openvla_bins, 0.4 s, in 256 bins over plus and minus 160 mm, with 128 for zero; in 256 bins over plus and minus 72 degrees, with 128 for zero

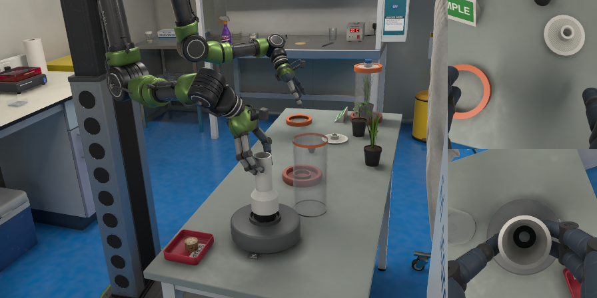R 96 37 1165, 42 91 6, -60 33 -73, 35, tips 0 -25 145, 12 27 146, -12 27 146. L 306 -205 1875, 53 82 22, -20 37 -91, 126, tips 0 75 145, 12 -74 147, -12 -74 147. Camera 695, -7 -92 -38

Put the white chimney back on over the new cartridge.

130 145 135 129 128 129 40 128 127 129 128 127 128 128 127 128 128 128 128 128 128 128 255 128 128 128 128 128 128 128 128 128
